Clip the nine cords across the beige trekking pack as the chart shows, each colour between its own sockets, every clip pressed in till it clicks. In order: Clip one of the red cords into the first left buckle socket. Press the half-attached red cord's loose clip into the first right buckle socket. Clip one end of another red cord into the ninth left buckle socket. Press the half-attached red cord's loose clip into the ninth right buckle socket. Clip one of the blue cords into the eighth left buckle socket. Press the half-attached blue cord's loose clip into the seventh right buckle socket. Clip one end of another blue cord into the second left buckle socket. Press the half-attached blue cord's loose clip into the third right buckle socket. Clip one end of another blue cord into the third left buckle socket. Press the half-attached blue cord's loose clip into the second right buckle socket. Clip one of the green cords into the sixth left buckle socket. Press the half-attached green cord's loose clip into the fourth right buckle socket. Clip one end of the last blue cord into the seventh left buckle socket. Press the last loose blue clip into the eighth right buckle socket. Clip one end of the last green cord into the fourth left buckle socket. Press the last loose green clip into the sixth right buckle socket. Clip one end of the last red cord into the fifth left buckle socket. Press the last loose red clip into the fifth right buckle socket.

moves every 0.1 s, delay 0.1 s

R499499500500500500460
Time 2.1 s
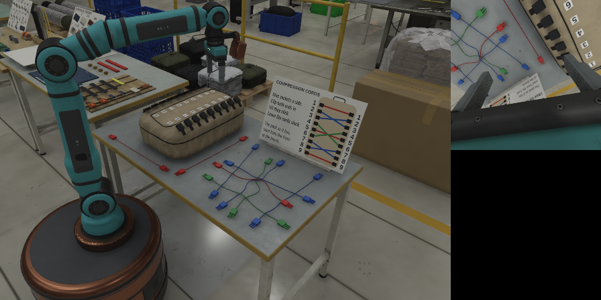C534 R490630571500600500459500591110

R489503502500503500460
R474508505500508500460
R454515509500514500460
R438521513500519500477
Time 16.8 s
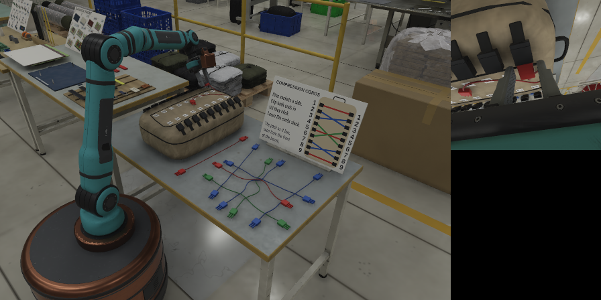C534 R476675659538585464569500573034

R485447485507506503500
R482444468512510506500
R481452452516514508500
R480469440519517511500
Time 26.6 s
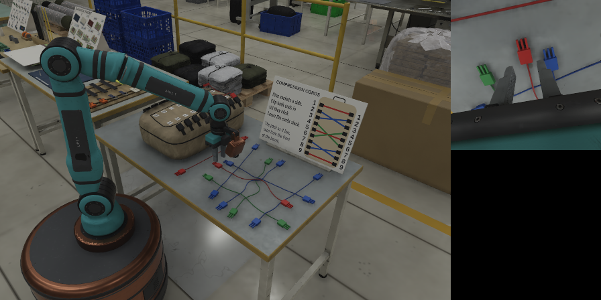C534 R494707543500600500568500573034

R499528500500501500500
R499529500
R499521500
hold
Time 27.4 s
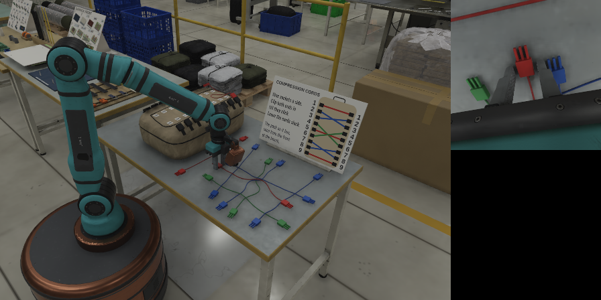C534 R494717543500600500569500572034

R499499500500500500466
hold
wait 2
R500496499
R503484496
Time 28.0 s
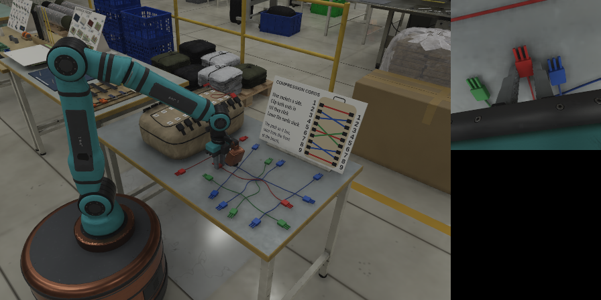C534 R494717543500600500569500572022

R508470491
R517457483
R526450474
R536445465
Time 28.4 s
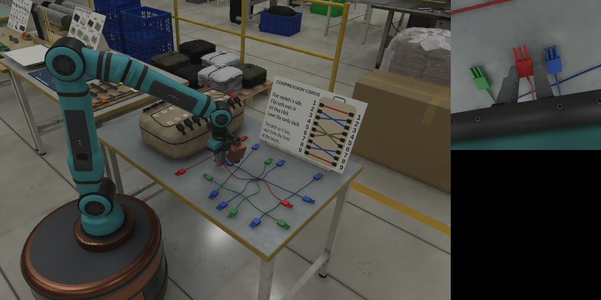C534 R496711540500600500569500572022

R543443457
R548441452
R548444452
R536459464
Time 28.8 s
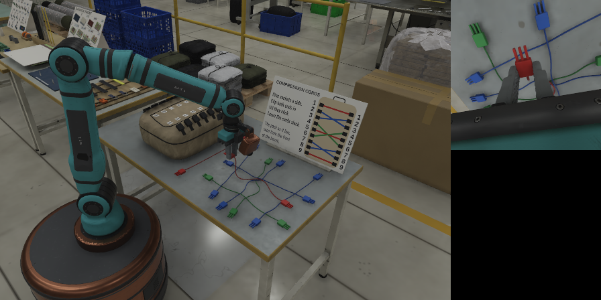C534 R508694529500600501569500572022

R521476478
hold
R502495497499500499500
hold
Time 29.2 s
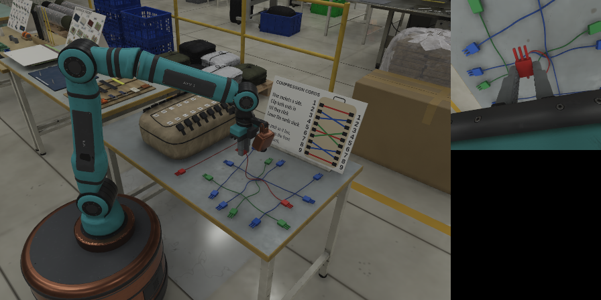C534 R518684520500600500569500572022

hold
hold
hold
hold
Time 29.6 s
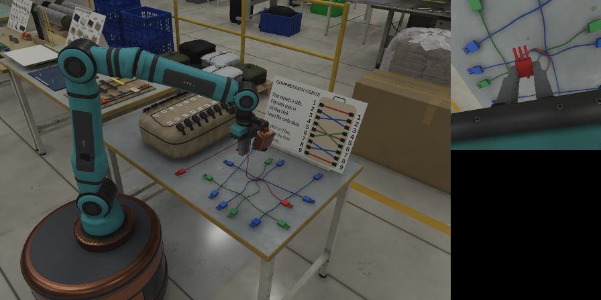C534 R518684519500600500569500572022

R518479483
R536458466500500499500
R552440450500499498500
R557433445
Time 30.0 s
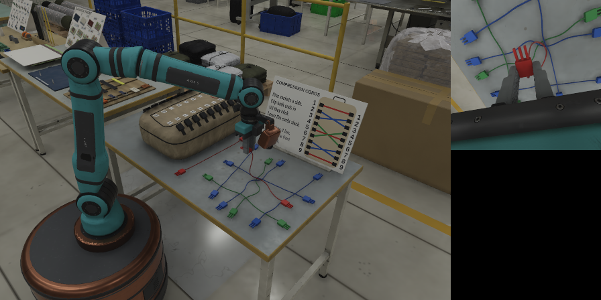C534 R524677514501600500569500572022

R556429446499499497500
R553426449499499496500
R547424456498499495500
R540422463498499494500
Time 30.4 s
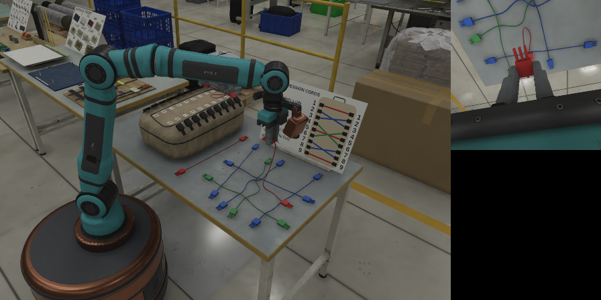C534 R542656498504600500568498573022

R531421474498499493500
R522420483498499492500
R512420494498499491500
R504421502498498491500
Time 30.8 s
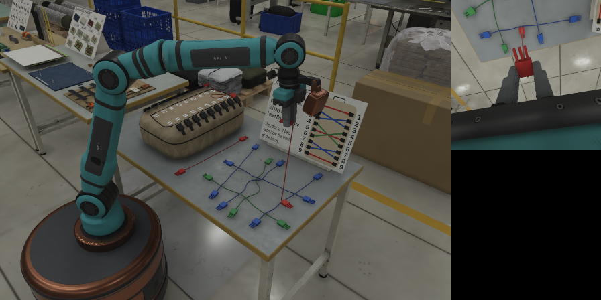C534 R552632490511599498567494574022

R498422509498497491500
R495424513498497492500
R492425519498496493500
R490426524499496495500
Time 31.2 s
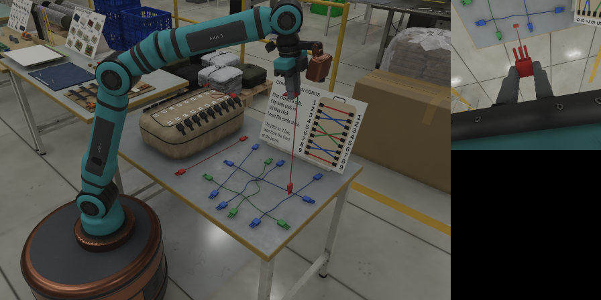C534 R552609492520598496564490576022

R487429532499494494500
R484433539499493493500
R480439548499492492500
R476445556499491493500
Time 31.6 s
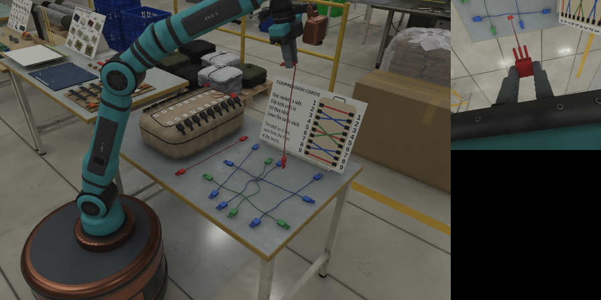C534 R549587501526596496559487580022

R472455564500490496500
R469465571500489498500
R465476578501488499500
R461484583501487500500
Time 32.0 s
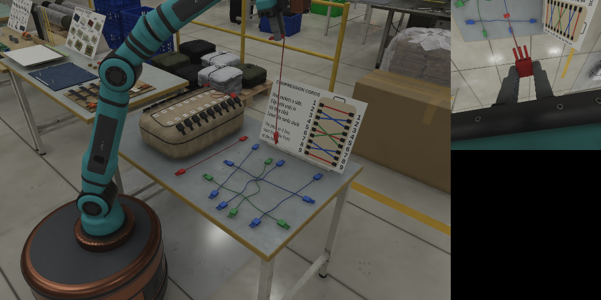C534 R541574520531595498549485586022

R457491587501486500500
R455495590501486500500
R454498589501486501500
R452498587501486502500
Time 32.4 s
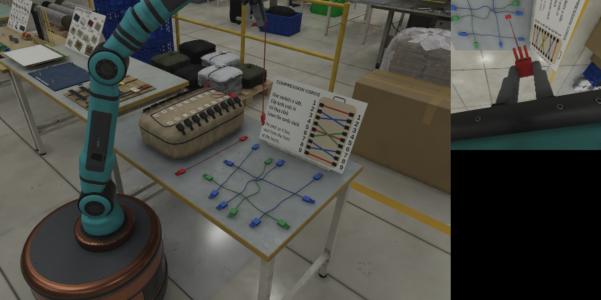C534 R528571547531595503537485592022

R451499585501487505500
R448498583501487507500
R446499580500488507500
R444499576500488506500
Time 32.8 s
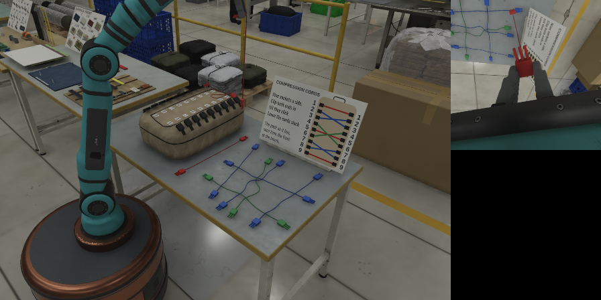C534 R512571576525596508523486596022

R443499570501489504500
R443499563502490502500
R444502554502491501500
R444507546502493501500
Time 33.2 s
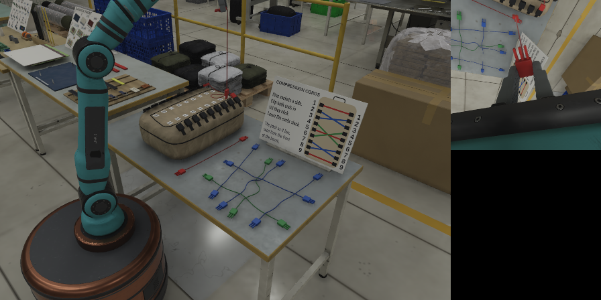C534 R497571594522597510514487598022

R445518538502494501500
R445528531502495502500
R447536525502496502500
R448539520501497503500
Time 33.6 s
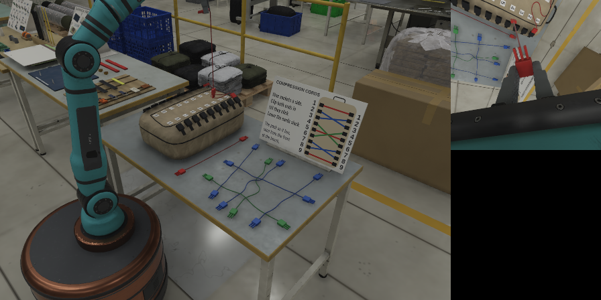C534 R480577606520597513507486599022

R446536517500498504500
R442531515498499506500
R436521512497500507500
R433515508496502508500
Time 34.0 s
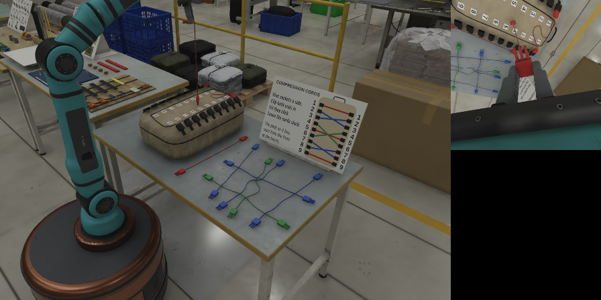C534 R463588612515598513506486599022

R438515498494506507500
R446522488492511504500
R457536477491516500500
R466550468490521495500
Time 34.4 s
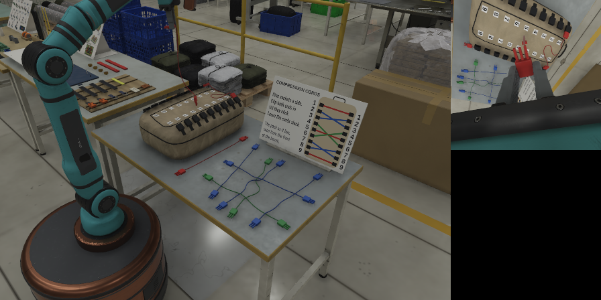C534 R445594612510599505514493599022

R476563461490525490500
R483572456489527486500
R487580456489528483500
R488585459489528482500
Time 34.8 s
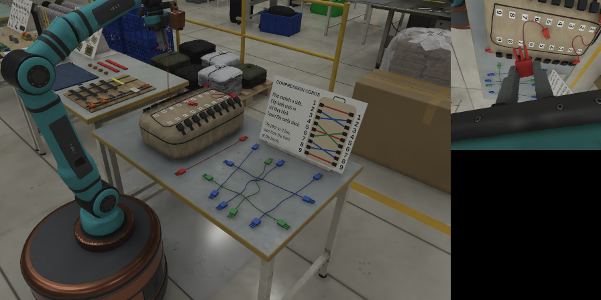C534 R437613600520598491539501592022

R487586466490525482500
R485584473491522483500
R480582481492517485500
R475579488492513487500
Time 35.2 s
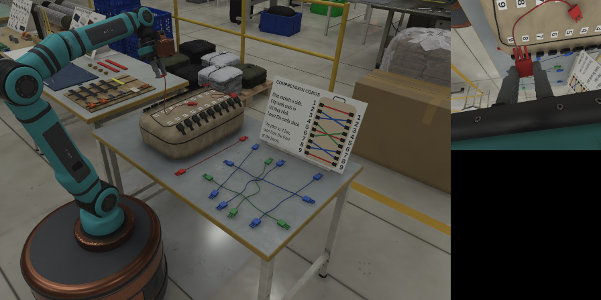C534 R434640590533591473562501578022

R472574495494508491500
R471567501495504494500
R473555505
R476542508
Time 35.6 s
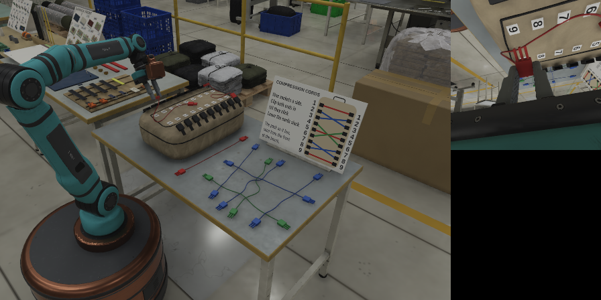C534 R425665589540584464569499572022

R483526506
R490514504
hold
hold
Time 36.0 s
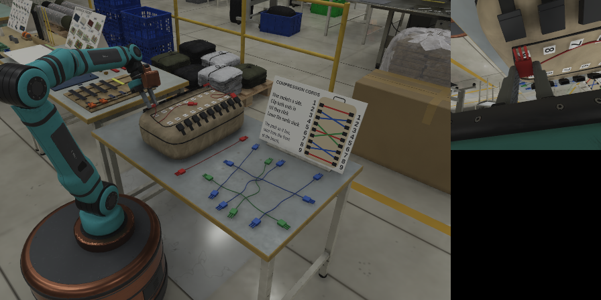C534 R421672590540584463569499572022

hold
hold
R497501502
R495504504501501501500
R493505506
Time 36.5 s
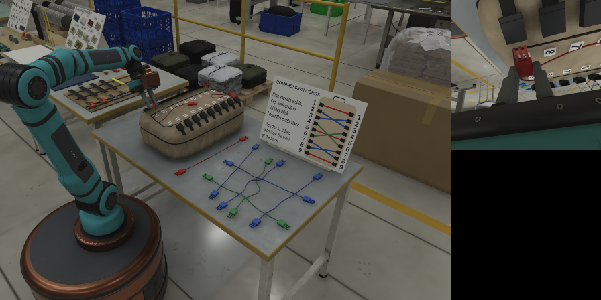C534 R420673591539584464569499572022

R492506506
R491506507
R491506507
R491506507
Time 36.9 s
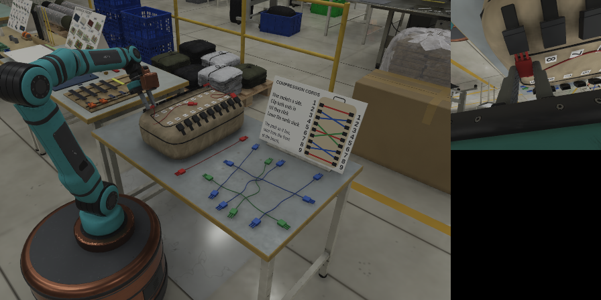C534 R419674593539585463570499572022

R491505507
R493504505
hold
hold
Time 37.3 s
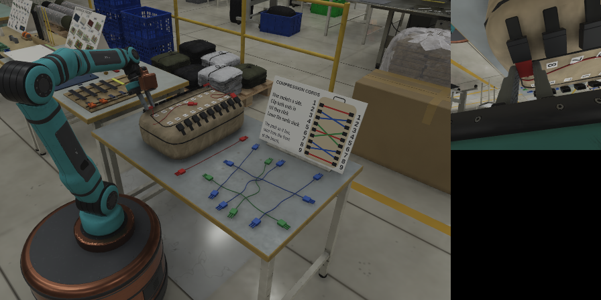C534 R417676594539584463570499572022

hold
R497501502501500501512
hold
hold
hold
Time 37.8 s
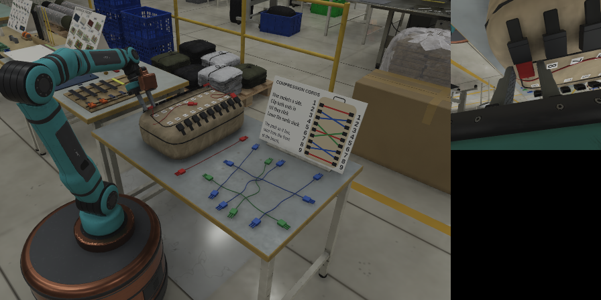C534 R416676595539585464570499572034

R498491501
R497476504500499501500
R503464510501494506500
R518460516503485515500
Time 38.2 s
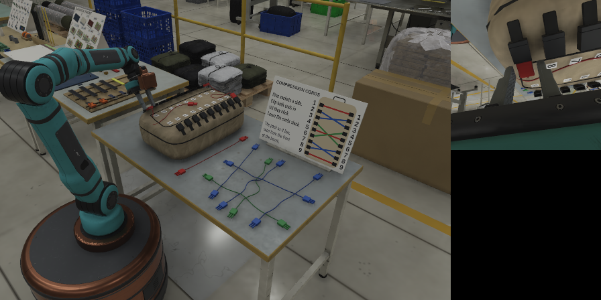C534 R416674595538585464569499572034

R534465521506476523500
R546475522508470527500
R553485522511466527500
R558494522514464526500
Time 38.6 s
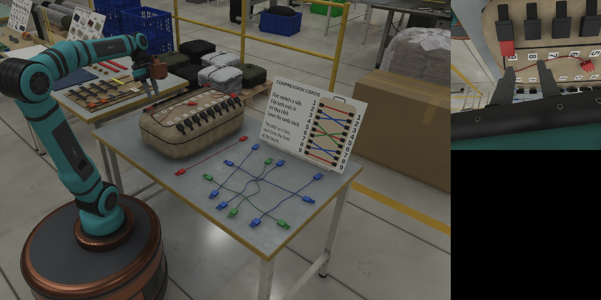C534 R425663602524594476549510587034

R563502522515466523500
R568511522514471518500
R567518520511479512500
R559521516507487507500
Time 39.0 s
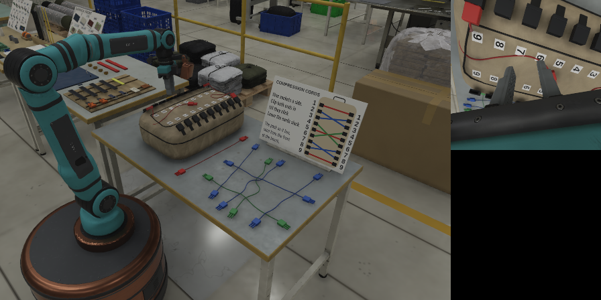C534 R442663608506600493518506598034

R544517511
R526511506
hold
hold
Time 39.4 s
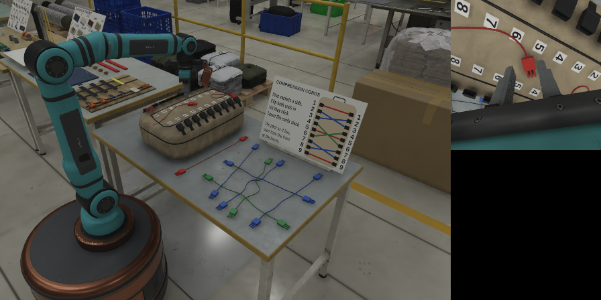C534 R457669613499600499506501600034

hold
hold
R500510499
R500520499
R500528498501499500500
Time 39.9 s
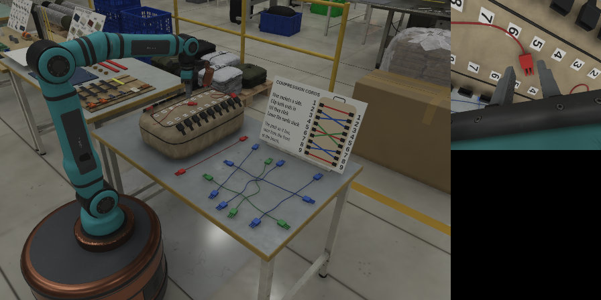C534 R459670613500600499506501600034

R500529499
R499522498
hold
hold
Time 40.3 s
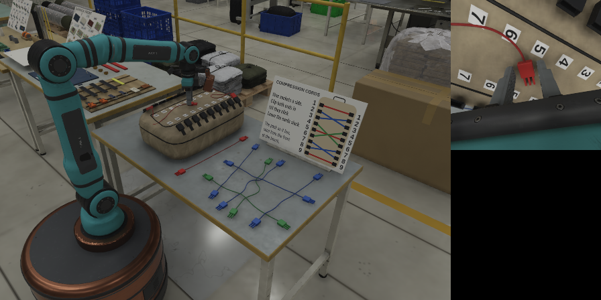C534 R459678613500600500505500600034

hold
hold
R500499500500500500466
hold
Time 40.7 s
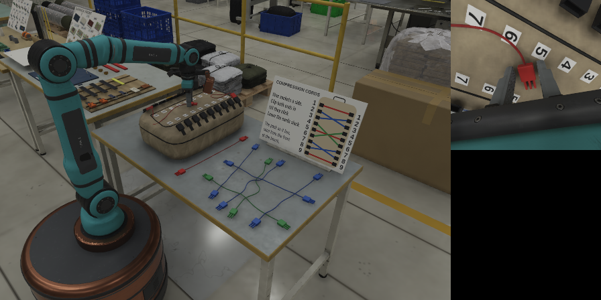C534 R459680613500600500505500600034

hold
hold
R499497498500501500500
R496487492502504502500
R493477484504507504500
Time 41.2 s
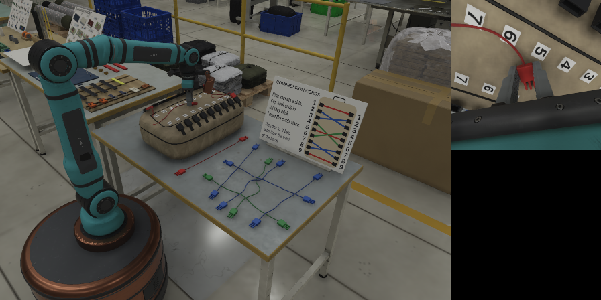C534 R459680613500600500505500600022

R486472469507514509500
R480475456509521513500
R476481445510526518500
R473485439511528521500
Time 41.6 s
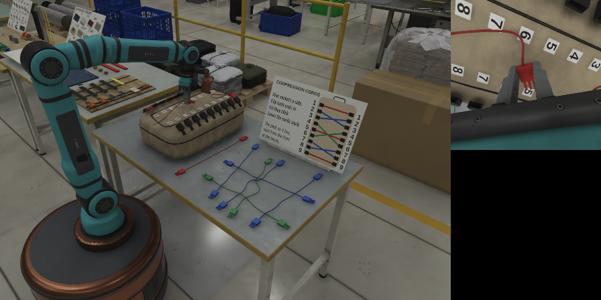C534 R456673606493600507518495598022

R472488436510529523500
R471489435509529525500
R473492437507528525500
R478496441505525524500
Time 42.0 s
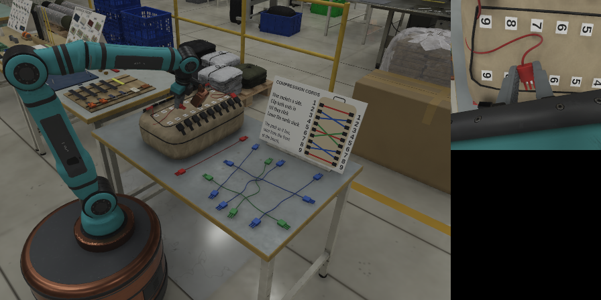C534 R447669584472593525552492585022

R488504453503517518500
R497512466501510511500
R502512481
hold
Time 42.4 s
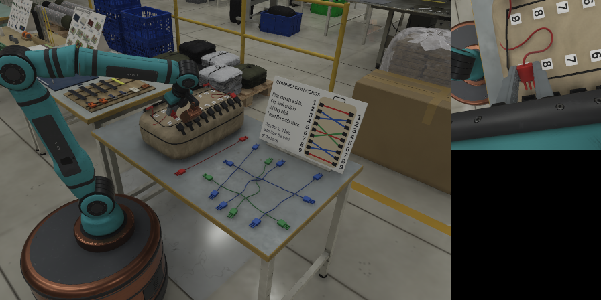C534 R443669571462586535567500574022

hold
R500501498500500500500
hold
hold
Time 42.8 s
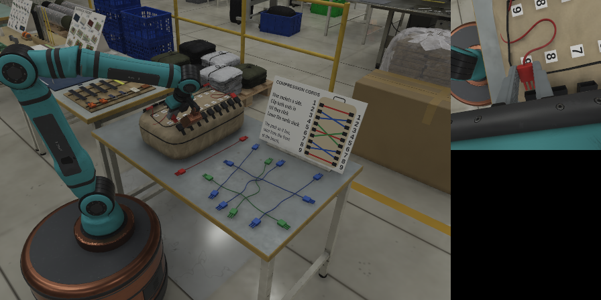C534 R444672569461585535568502573022

R502502497501501500500
R504504494502502500500
R506506492
R507506492
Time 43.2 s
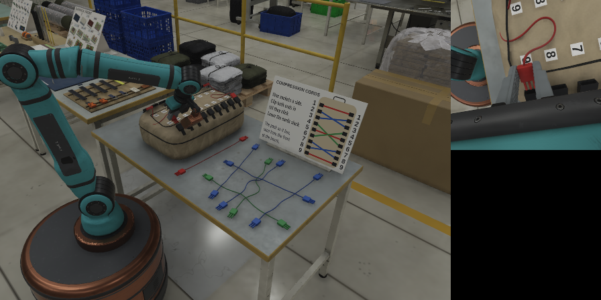C534 R445673568461585536569501572022

R507506492
R507506492
R508506492
R507505492
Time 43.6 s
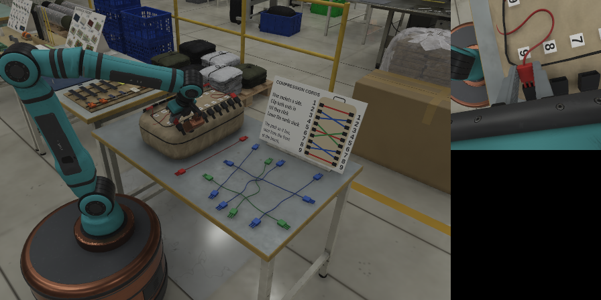C534 R447675566461584537569500572022

R506504494
R504503495
hold
hold
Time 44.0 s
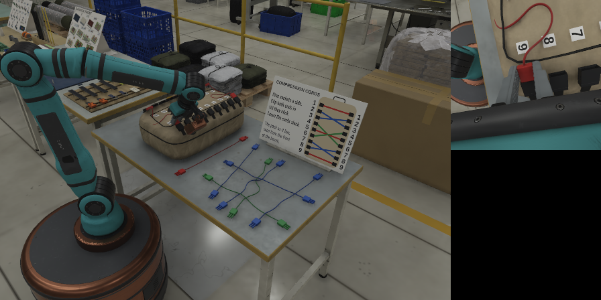C534 R448676565461584537569500572022

R502502497499500498512
hold
hold
R499499499
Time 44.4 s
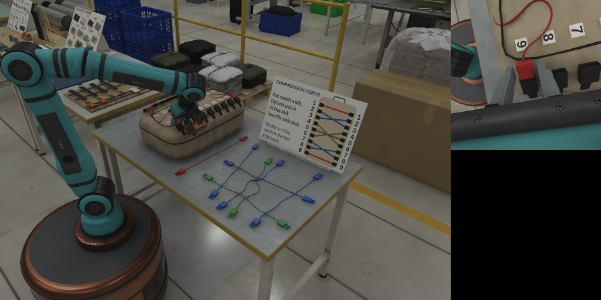C534 R449677564461585537569500572034

R501491498500500500500
R506478495
R521475489498500498500
R540484483494499493500
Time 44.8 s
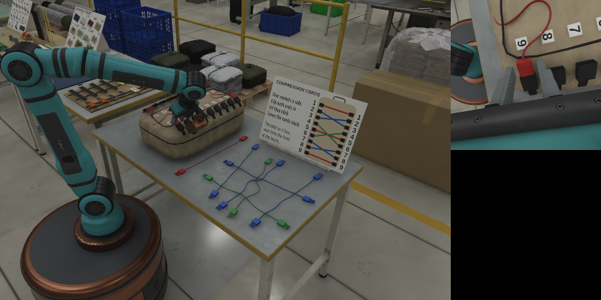C534 R450673563462585537569500572034

R558502479490498489500
R569518477487497485500
R574529477486496484500
R575534477485496482500
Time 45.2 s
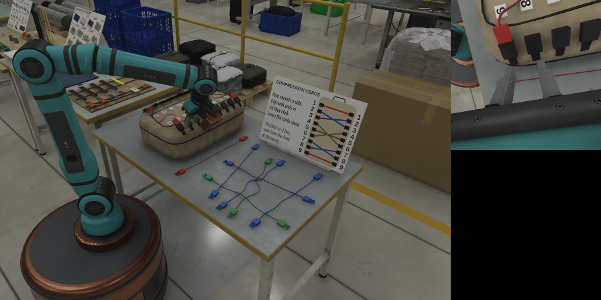C534 R467674557471592528568500573034

R574539478485496482500
R573542479485497482500
R568548481485497484500
R561555482487497486500
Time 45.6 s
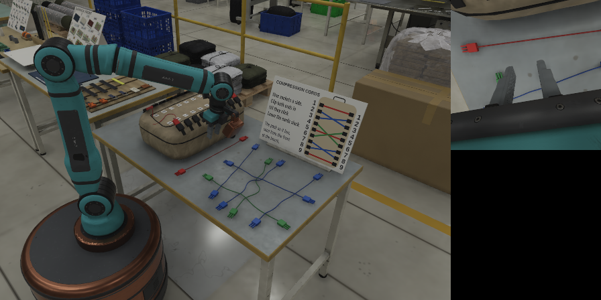C534 R490686551487598512565499576034

R548557486489498488500
R531553490
R517541495496499494500
hold
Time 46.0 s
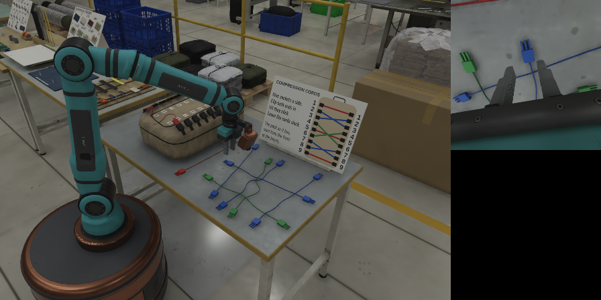C534 R505703546498600501563500578034

R502512499
R500504500499500499500
hold
hold
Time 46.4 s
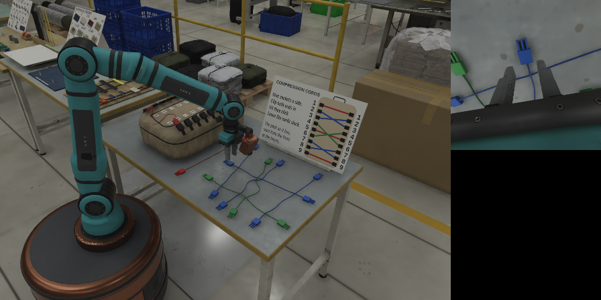C534 R506707546500600500563500578034

hold
R499509500
R499519500
R499527501
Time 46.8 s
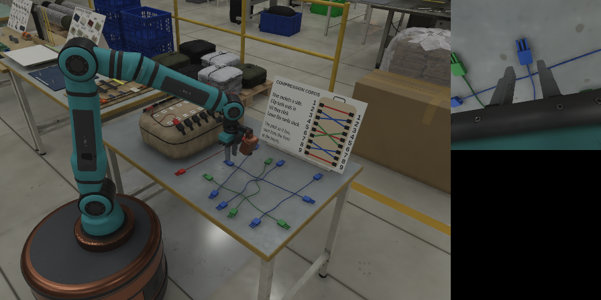C534 R506708546500600500563500578034

R499528501
R498520501
R499511500
R499504500
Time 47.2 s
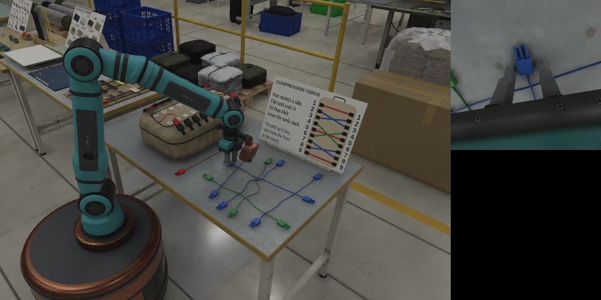C534 R506717546500600500563500578034

hold
hold
hold
R499499500500499500466
hold
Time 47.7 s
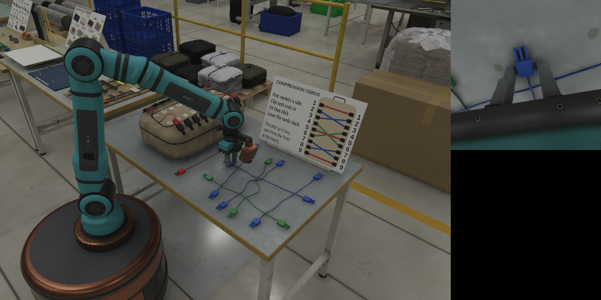C534 R506717546500600500563500578034

hold
hold
R500496500
R504484497
